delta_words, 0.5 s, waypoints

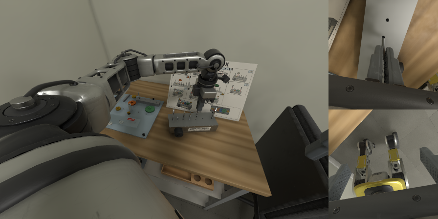R 254 144 30, 0 100 0, 71 0 -71, 110. L 161 337 376, 0 100 0, 5 0 -100, 5. Base. Head 45 43. Camera 468, 0 68 73, 100 0 0

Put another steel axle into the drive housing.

R right 0 L left 1 down 10 tipaway 0 close 5 B500500500 E499500
